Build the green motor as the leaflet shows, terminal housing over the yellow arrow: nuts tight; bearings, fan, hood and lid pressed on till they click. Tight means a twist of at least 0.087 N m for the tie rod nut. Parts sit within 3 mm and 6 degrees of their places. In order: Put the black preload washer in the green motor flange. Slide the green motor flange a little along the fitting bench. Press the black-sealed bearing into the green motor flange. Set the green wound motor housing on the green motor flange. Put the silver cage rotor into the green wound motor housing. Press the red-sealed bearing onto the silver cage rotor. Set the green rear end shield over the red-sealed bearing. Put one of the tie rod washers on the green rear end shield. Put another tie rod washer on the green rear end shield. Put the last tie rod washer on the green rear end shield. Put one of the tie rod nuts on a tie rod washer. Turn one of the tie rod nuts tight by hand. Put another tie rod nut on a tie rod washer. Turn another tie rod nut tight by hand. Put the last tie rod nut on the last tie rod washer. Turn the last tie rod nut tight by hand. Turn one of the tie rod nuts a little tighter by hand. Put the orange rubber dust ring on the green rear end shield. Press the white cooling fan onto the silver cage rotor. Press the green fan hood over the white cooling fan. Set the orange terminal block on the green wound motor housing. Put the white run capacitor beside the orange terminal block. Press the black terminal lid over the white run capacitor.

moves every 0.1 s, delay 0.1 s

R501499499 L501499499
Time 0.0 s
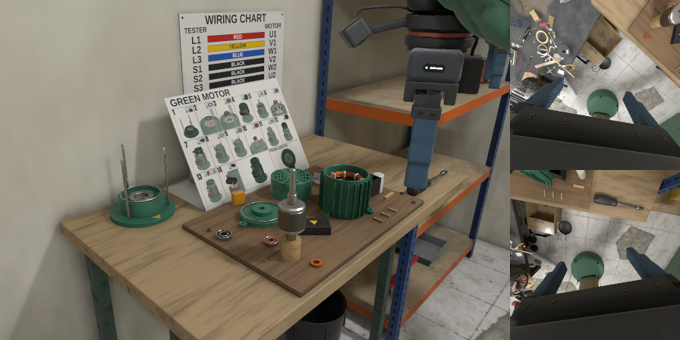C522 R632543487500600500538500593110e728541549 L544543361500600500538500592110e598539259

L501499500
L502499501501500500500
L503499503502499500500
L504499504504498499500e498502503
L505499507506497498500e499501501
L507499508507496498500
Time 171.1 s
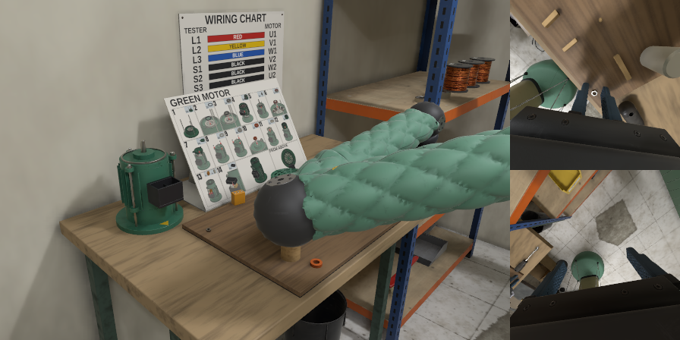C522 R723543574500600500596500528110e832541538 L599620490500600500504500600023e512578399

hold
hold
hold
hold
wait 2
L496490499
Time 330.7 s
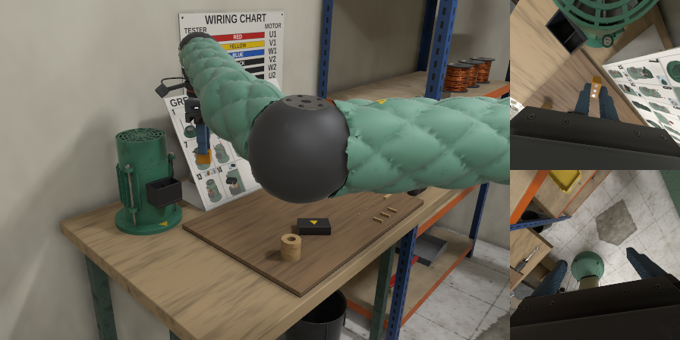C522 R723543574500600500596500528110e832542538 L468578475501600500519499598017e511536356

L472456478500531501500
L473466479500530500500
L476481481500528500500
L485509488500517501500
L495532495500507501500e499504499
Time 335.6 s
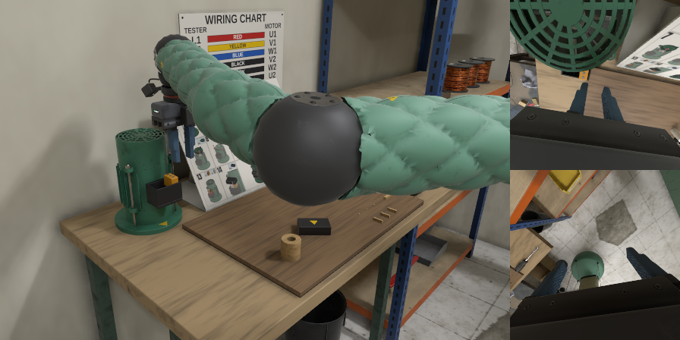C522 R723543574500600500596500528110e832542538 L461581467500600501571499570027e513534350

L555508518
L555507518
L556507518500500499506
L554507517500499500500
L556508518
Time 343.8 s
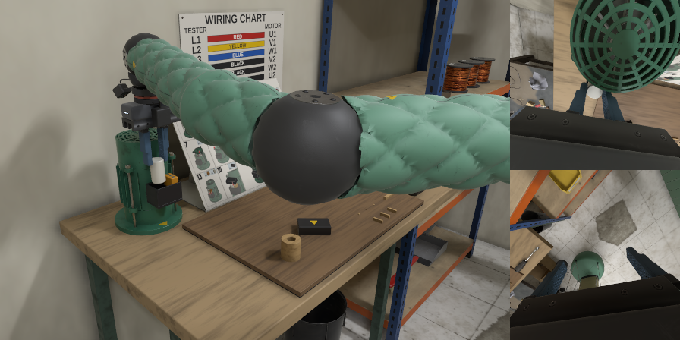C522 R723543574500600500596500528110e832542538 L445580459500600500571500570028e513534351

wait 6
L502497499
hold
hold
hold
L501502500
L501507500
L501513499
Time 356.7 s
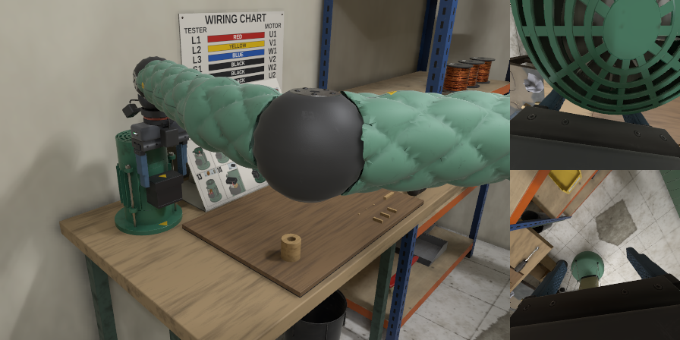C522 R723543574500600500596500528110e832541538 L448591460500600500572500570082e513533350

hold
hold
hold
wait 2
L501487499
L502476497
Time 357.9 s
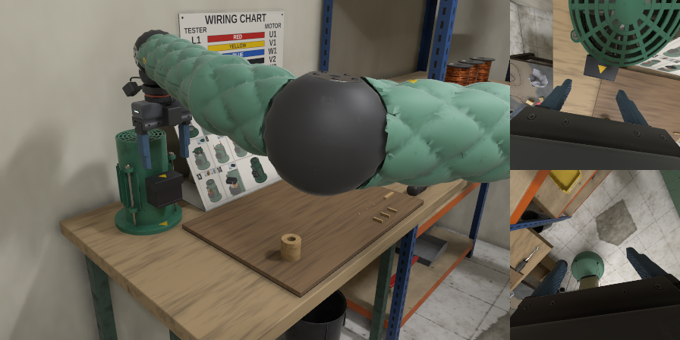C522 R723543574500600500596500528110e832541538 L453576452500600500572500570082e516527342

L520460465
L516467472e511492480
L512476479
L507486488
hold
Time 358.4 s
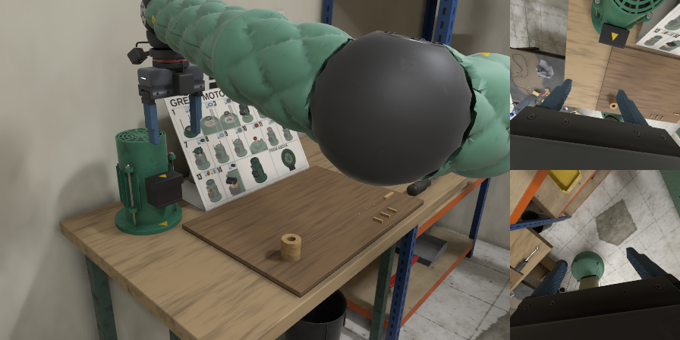C522 R724543574500600500596500528110e832542538 L461559437500600500572500570082e524518327

hold
hold
hold
hold
hold
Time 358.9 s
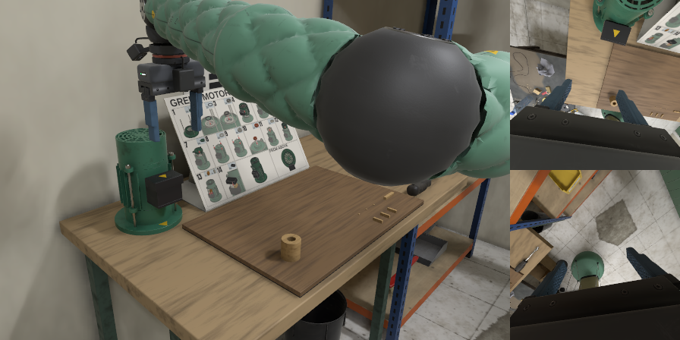C522 R723543574500600500596500528110e832542538 L461558436500600500572500570082e525518326

hold
hold
hold
hold
hold
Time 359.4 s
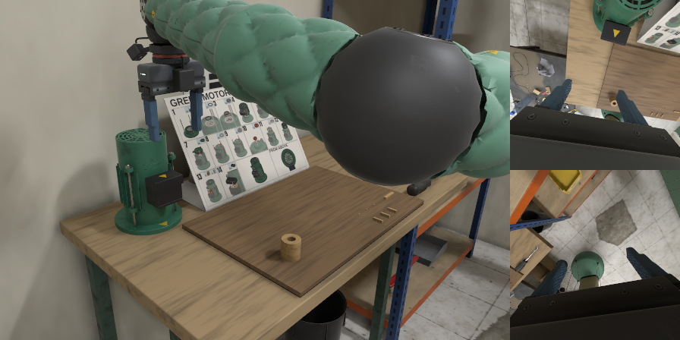C522 R723543574500600500596500528110e832542538 L461558436500600500572500570082e525518326

hold
hold
hold
hold
hold
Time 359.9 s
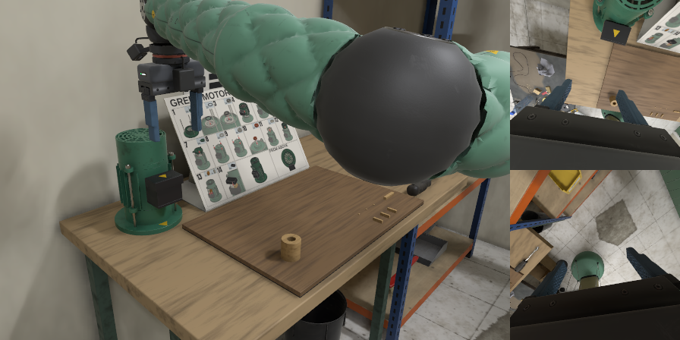C522 R723543574500600500596500528110e832542538 L461558436500600500572500570082e525518326

done
